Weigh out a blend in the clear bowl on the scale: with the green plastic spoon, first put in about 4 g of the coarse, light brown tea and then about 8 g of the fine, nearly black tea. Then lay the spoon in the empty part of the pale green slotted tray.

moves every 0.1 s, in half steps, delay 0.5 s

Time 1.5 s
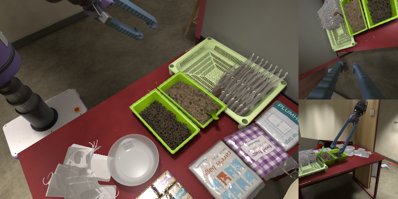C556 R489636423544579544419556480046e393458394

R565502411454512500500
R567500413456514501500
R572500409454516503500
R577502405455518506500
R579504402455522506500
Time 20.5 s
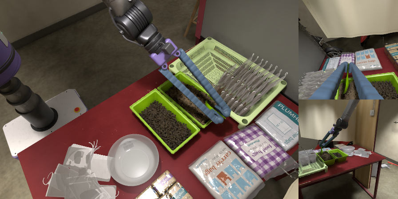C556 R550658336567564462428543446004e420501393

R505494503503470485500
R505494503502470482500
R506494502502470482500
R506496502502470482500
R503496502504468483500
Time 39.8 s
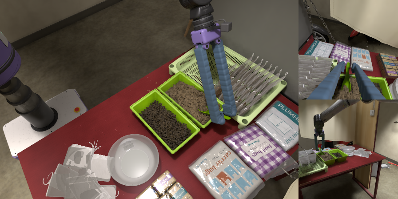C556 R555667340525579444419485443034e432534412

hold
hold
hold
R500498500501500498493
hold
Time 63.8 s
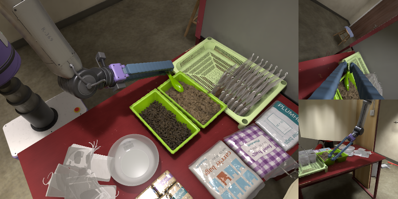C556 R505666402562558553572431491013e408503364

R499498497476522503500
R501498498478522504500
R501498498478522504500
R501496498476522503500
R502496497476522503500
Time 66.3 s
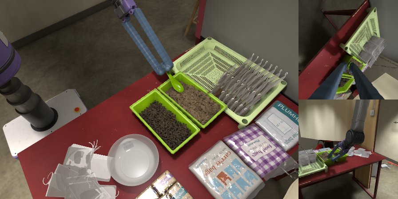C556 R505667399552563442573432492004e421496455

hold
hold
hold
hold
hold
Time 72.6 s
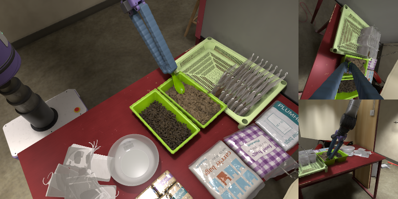C556 R509663395543579456557439445004e417482437

R519502476501500496500
R519498476
R517496478499500497500
R516492480497500498500
R513484485
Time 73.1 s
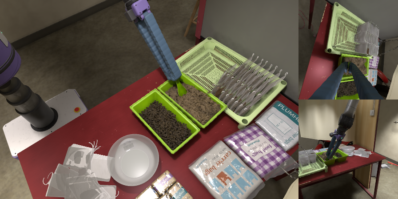C556 R514666388543581460552441438004e418485429

R509474487
R507466490
R505462493
R501456496
R499452497
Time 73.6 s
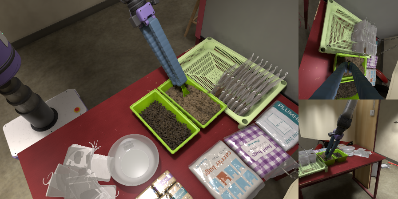C556 R519666382545580459551440438004e419486426

R496450499498502499500
R492450497497502498500
R483464493492504494500
R475482487487504491500
R469498481480506486500
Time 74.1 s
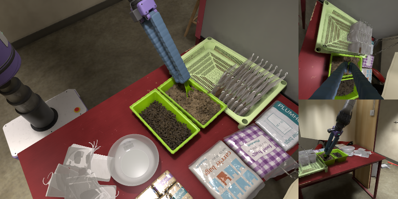C556 R520656380545579459551439439004e415480425

R463508477475508483500
R462512474474510482500
R460514473474510482500
R459510465479512485500
R454508457483512489500
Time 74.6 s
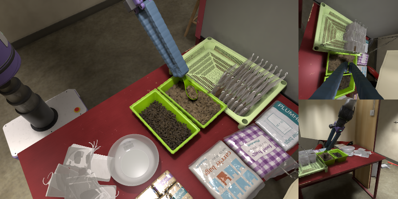C556 R515649378549572451545431443004e413476429

R450504449489514495500
R448502445494514498500
R446502441496514499500
R444500440498516499500
R447500442498516499500
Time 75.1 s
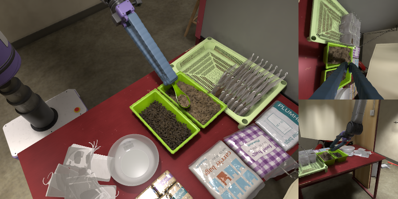C556 R506652370553555435530416454004e421491437

R447500442496516499500
R446500441496514499500
R446502441496514499500
R449500441497514501500
R452500443497514501500
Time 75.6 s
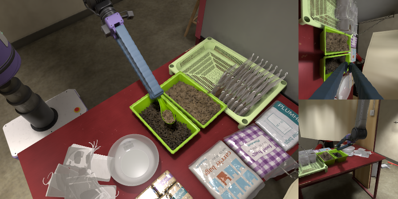C556 R492653355546550427522414454004e422493431

R452500446498514499500
R456500448497514498500
R462498457496512499500
R470498465497508501500
R484498481
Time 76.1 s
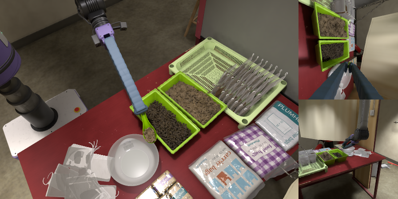C556 R478654340537548421516412454004e423496423

R493498493500502500500
hold
hold
hold
R500498500501500498500
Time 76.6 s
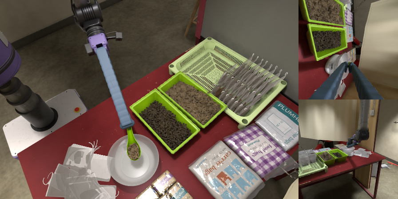C556 R468655328530546417511411455004e423498417

R499498497502500494500
R499500494503502488500
R498502492507502483500
R500504490509502480500
R501504488509502477500
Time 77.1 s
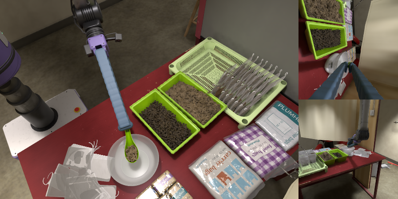C556 R468655328529546416511411455004e423498417

R501504488509504477500
R501506488509504477500
R501504488507504478500
R501502491507502483500
R501502496505502486500
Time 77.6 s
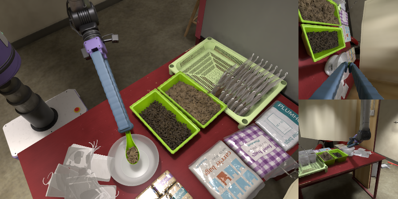C556 R468656326534546418498414450004e423499412

R499500497503502492500
R499498497
hold
hold
hold
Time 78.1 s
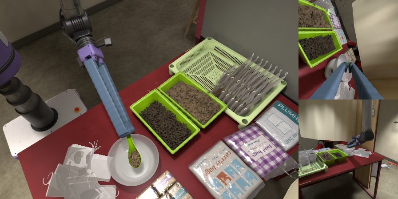C556 R468658323541545420480420444004e424502407

R498498499501500498500
R498498499501500496500
R498496499501502491500
R497498501503502488500
R497498501503504485500
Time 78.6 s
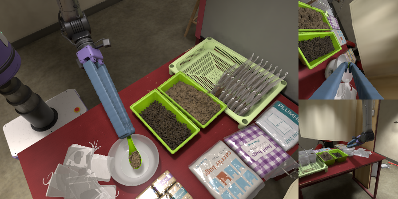C556 R468658323541545421478420444004e424502407

R498498499503504485500
R497500501503504485500
R497498498504504483500
R498498499503504485500
R498498499502504487500
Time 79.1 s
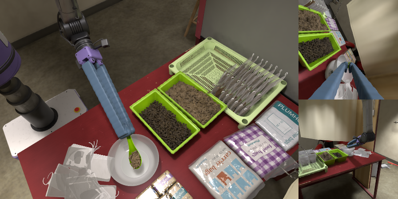C556 R468658323543543421471423442004e424504406

R497498501502502489500
hold
hold
hold
hold
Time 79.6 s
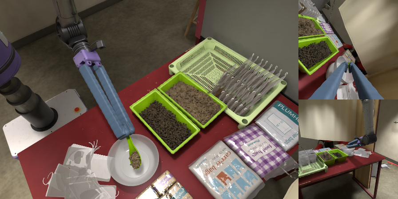C556 R468658323546540420459430441004e426508405

hold
R500498500501502496500
R500498500503504492500
R498500499502504489500
R498500499502504489500
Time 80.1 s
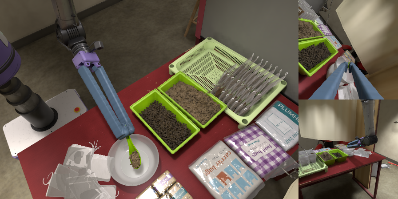C556 R468658323547539421456432441004e426509405

R498498499502502489500
R498498499501502491500
hold
hold
hold
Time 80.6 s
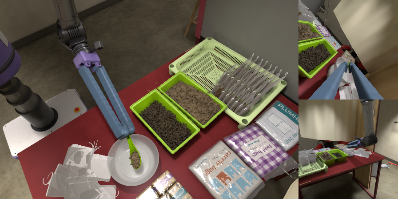C556 R468659323547537420451436441004e426511405

hold
R500496500502502497500
R500496500503502492500
R498498499502502489500
R497498498502502489500
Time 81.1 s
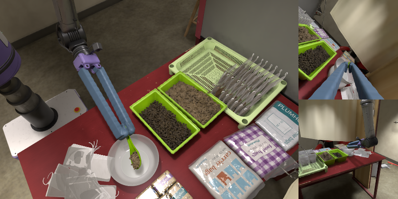C556 R468659323548536420447439441004e427513405

R497498501502502489500
R497498501501502491500
hold
R498498499501500498500
hold
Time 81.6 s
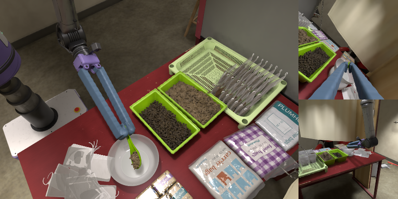C556 R468659323549534420441445441004e427514405

hold
hold
hold
hold
hold
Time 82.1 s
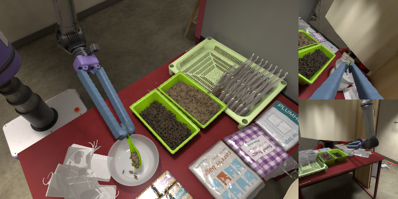C556 R467659323550533420439447441004e428516405

hold
R500498500499500497500
R500498500502502494500
R498498499501502491500
R498498499501502491500
R498498499501502491500
R498498499501502491500
